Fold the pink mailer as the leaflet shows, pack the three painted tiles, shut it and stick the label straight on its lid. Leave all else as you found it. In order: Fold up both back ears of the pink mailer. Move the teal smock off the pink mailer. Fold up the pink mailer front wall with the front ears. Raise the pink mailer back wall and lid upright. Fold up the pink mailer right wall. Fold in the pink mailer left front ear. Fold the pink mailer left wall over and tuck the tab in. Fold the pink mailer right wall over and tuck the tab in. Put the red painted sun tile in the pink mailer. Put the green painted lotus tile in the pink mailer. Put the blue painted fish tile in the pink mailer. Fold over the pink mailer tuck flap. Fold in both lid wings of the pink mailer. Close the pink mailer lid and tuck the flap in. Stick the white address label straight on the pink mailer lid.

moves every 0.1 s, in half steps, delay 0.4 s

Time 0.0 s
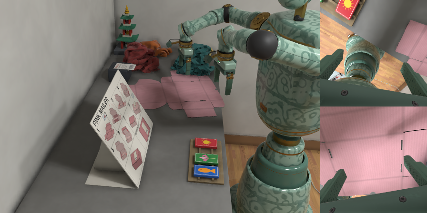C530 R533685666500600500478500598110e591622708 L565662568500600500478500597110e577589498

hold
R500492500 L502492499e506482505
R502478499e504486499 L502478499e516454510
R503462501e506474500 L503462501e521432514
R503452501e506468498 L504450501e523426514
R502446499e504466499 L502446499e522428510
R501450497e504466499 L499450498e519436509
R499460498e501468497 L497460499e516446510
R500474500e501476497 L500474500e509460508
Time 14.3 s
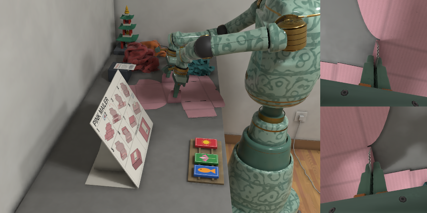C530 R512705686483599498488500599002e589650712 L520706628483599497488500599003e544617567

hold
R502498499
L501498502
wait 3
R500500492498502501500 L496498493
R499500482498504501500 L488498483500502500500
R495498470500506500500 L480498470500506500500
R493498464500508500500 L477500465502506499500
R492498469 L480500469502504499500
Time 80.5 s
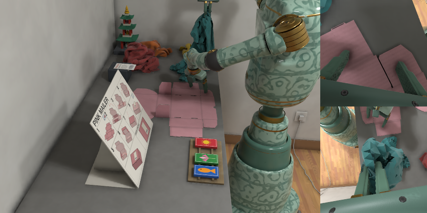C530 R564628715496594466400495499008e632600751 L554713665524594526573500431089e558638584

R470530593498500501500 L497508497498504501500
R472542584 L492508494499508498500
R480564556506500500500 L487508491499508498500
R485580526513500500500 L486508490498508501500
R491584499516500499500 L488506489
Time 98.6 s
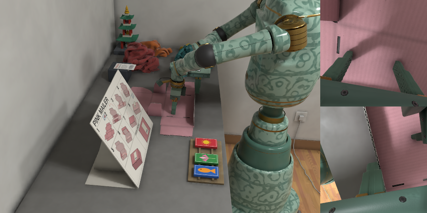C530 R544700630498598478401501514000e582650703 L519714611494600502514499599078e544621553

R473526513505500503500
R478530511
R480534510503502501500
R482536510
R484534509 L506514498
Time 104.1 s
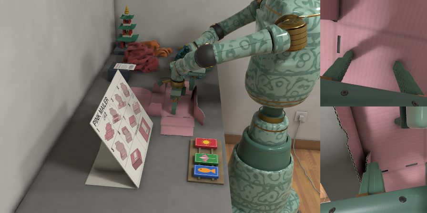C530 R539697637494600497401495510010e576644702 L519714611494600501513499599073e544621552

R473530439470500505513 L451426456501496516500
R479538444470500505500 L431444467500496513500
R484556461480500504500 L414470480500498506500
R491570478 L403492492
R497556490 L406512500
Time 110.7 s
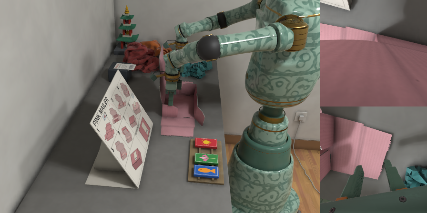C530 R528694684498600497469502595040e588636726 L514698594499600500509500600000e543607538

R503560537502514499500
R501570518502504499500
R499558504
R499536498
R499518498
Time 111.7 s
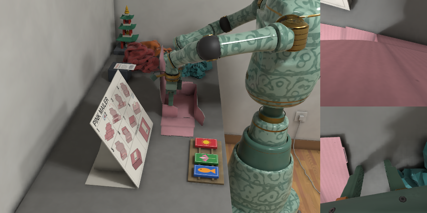C530 R529714700500600500495500600039e593641725 L514698594499600500509500600000e543607538

R497500478501500504500
R497498484498500515500
R498498488497500530500 L501514497
R499496490497504537500
R501494489497508537500
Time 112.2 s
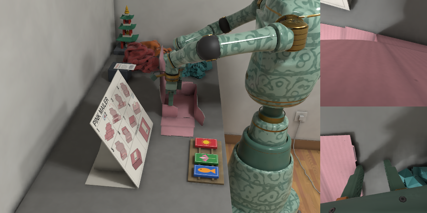C530 R529714695499600501495499600038e592642724 L514698594499600500509500600000e543607538

R501492489497516532500 L501514497
R503490489498524526500
R503486491500526519500
R503480491500524513500
R501470489
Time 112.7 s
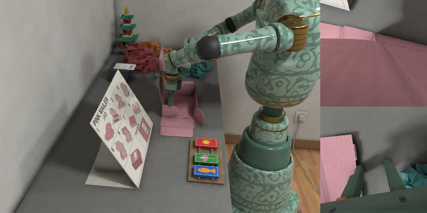C530 R529713694470595502503499600039e604644731 L514698594499600500509500600000e543607538

R498460486498504501500
R495450478498500501500
R494450475498496501500
R495466483
hold
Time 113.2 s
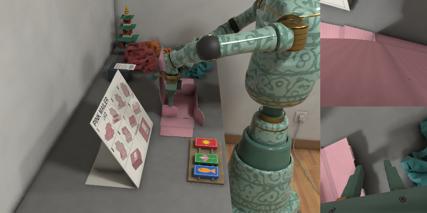C530 R530706693462592508520499598039e607644732 L514698594499600500509500600000e543607538

R497498497500500500500
hold
R498496494
R497476482500496500500
R494454468500492500500
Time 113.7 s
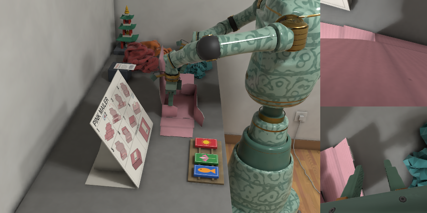C530 R530699690462592507518500598039e605642732 L514698594499600500509500600000e543607538

R492450461500492500500
R491456459500490500500
R492462454500490500500
R492464452500492500500
R492468448
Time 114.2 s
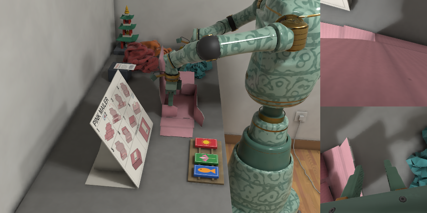C530 R529692684461592506514499599039e602641731 L513698594499600500509500600000e543607538

R493474444496498501505
R494480441485498500500
R494488439475500501511
R494498439470500503500
R494508441468500504515
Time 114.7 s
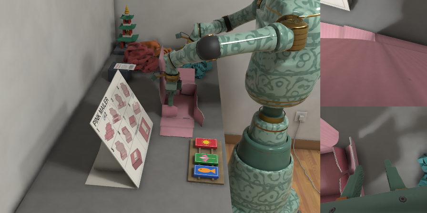C530 R528683671461592503508501600044e594642726 L513698594499600500509500600000e543607538

R495520443467498502500
R496532447467498502510
R495546451470500503500
R496554453474500504495
R497552457490500501500
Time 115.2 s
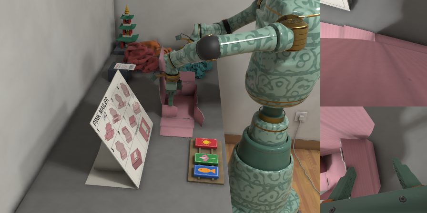C530 R526683655459589478507528596070e594647722 L513698594499600500509500600000e543607538

R497544463508500500488
R497534478521500502500
R500524492530500503500
R499524496532502503500
R499522498530502503487
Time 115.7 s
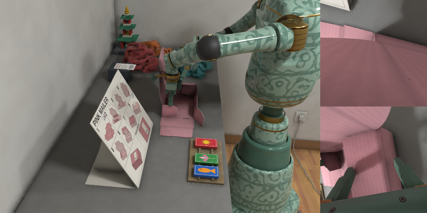C530 R526696643458584465507541591068e598656715 L513698594499600500509500600000e543607538

R499522503526502504500
R499524503520500504500
R499526504518500505500
R500524508518500505484
R500524515516500505500
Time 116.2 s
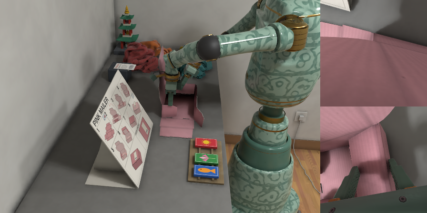C530 R526701643454588490508515599055e594658706 L513698594499600500509500600000e543607538

R502528512510500505490
R500524515506500505489
R502518512503500501490
R500506515502500499485
R500502515501500497490
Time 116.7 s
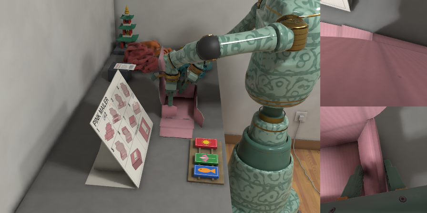C530 R526707645449586503508501600030e595661703 L513698594498600500509500600000e543607538

R500498513501500497492
R500496513502500499493
R500494508500498500495
R502496506500498500495
R501496504497498499495
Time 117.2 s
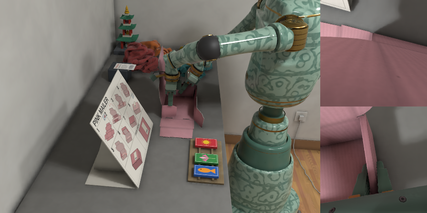C530 R526709648449586504508500600010e596661705 L513698594499600500509500600000e543607538

hold
hold
hold
R503504501498496501508
R503512501
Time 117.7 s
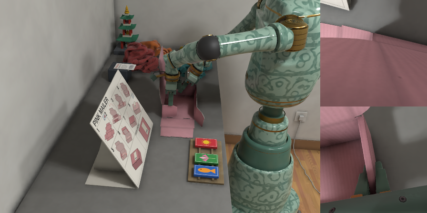C530 R526708649449586506509499600009e596660705 L514698594499600500510500600000e543607538

R502518499e500496506
R502526499
R502530499497498499508
R501530497
R501524497
R499522498500496500510
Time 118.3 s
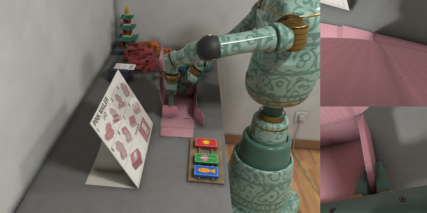C530 R526710649448585506509499600010e596660705 L514698594499600500510500600000e543607538

R499520498498496501506
hold
hold
hold
hold
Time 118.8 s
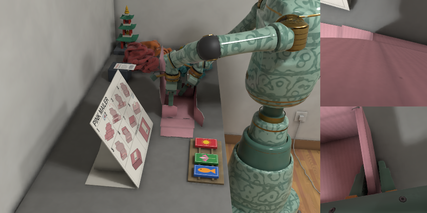C530 R526712648450587503507500600016e596660705 L514698594499600500509500600000e543607538

R497514503504500505497
R497510503
R497506503502500506497
R496504501
hold
R496504501502500506500
